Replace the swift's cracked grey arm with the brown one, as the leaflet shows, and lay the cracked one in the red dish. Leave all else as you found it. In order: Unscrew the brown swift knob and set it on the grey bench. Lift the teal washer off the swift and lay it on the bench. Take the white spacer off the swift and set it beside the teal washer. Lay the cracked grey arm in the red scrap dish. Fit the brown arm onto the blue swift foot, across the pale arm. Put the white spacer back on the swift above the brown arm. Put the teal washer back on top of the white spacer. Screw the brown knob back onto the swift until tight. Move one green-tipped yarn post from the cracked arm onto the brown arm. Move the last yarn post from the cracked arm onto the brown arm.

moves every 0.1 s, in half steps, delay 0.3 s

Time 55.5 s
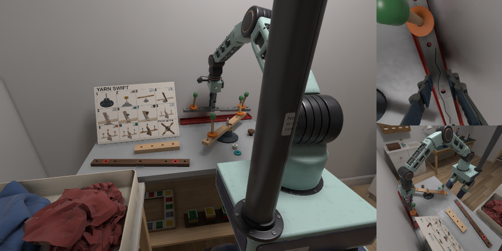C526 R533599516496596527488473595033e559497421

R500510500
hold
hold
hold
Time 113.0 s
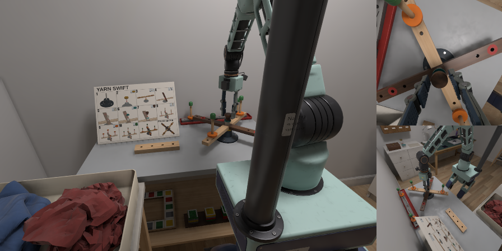C526 R549587464500600500583500444045e552467392

R500500500498390499500
R500502500500390500500
R501502498499388502500
R500500500499388502500
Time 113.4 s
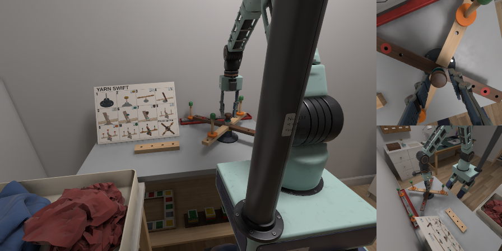C526 R549586464501600500597500525045e557467393

R500500500500390500500
R498500499500388500500
R498500499500390500500
R500500500500390500500
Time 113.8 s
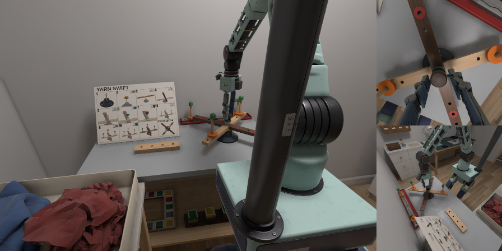C526 R549587464500600500546500589045e563467393

R500500500499390502500
R500500500499388502500
R500500500502388501500
R500500500502388501500
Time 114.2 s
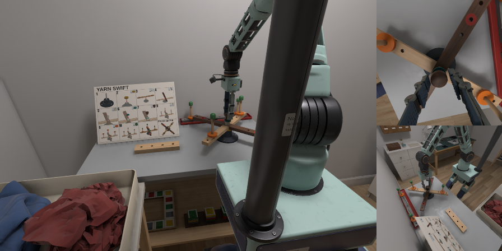C526 R549587464501600500465500594045e569468394

R500500500500390500500
R500500500500398500475
R500500500500436500500
R500500500500486500500
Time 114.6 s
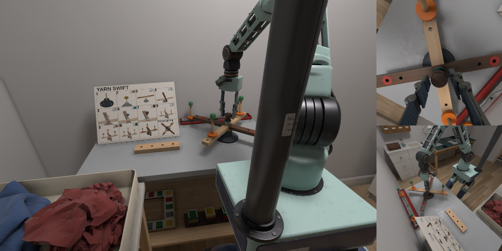C526 R549586464500600500407500536045e576470395

R500500500500546500500
R500500500500590500500
R500500500500610500500
R502500501500614500500
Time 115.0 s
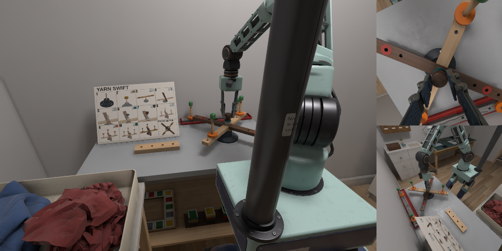C526 R549587464500600500400500504034e577470395

R502500501500616500500
R502500501500614500500
R502500501500614500500
R502500501500614500500
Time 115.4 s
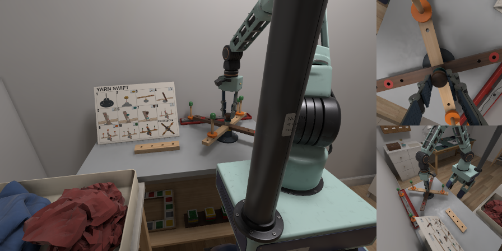C526 R549587464500600500435500576033e570468394

R502500501498614499500
R502500501498612499500
R502500501500614500500
R502500501498614499500
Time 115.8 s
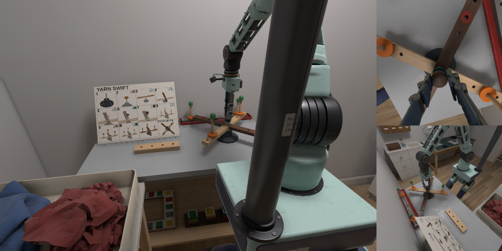C526 R549587464500600500515500599033e564467393

R502500501498612499500
R502500501500612500500
R502500501500614500500
R502500501500614500500
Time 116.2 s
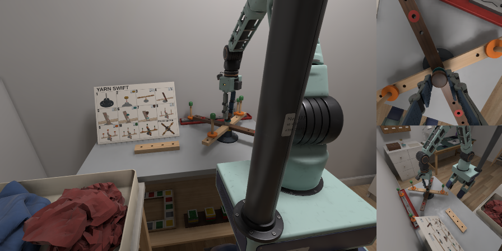C526 R549587464500600500585500553033e558467393

R502500501500614500500
R502500501500612500500
R502500501500614500500
R504500501500614500500
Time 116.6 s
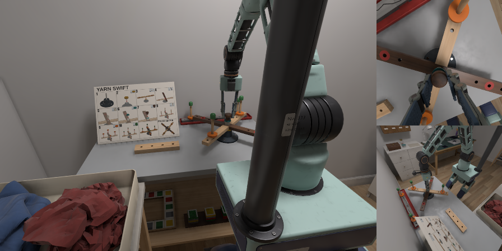C526 R549587464500600500596500471033e552467392

R504500501501614498500
R504500501501614498500
R504500501501614498500
R504498501501610498500
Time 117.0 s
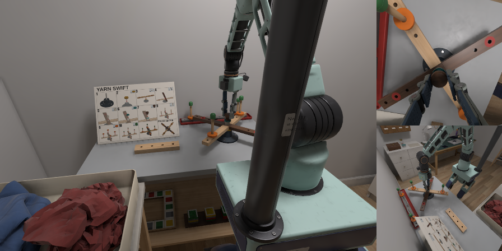C526 R549587464500600500540500408033e546468392

R504498501501584498500
R504498501501560498500
R504498501500546500500
R504498501500544500500
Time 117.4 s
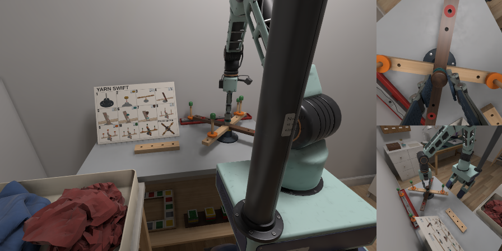C526 R549587464500600500461500408033e541469391

R504498501501544498500
R504498501501542498500
R504498501500532500500
R503498503501522498500
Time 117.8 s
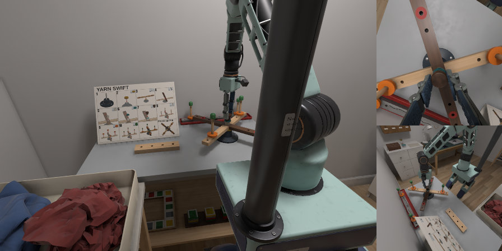C526 R549587464500600500431500428033e538470391

R503498503501518498500
R503498503500516500500
R500500500500500500500
hold
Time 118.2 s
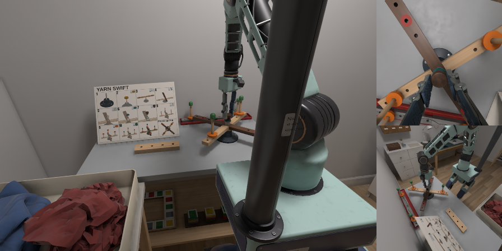C526 R549587464500600500417500444033e536470391

hold
hold
hold
R500500500500514500500
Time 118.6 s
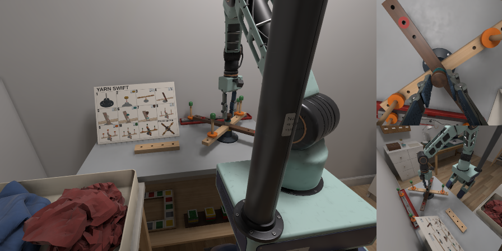C526 R549587464500600500416500445034e536470391

R500500500500530500500
R500500500501538498500
R500500500501536498500
R500500500500528500500
R500500500502518501500
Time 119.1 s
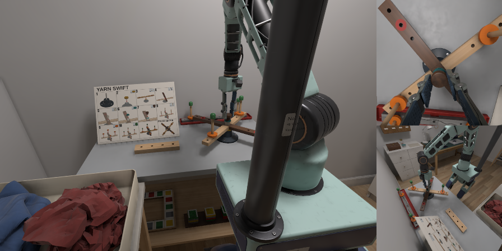C526 R549587464500600500410500457034e535471391

R500500500500514500500
R502500501500512500500
R500500500500512500500
R500500500500514500500
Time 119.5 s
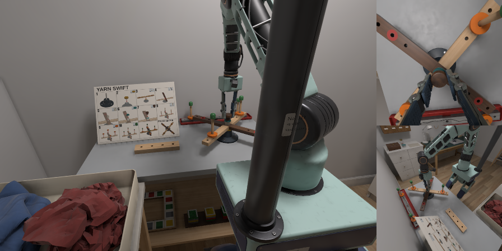C526 R549587464500600500404500474033e533471391

R500500500500522500500
R500500500500530500500
R500500500500496500500
R500500500500486500500
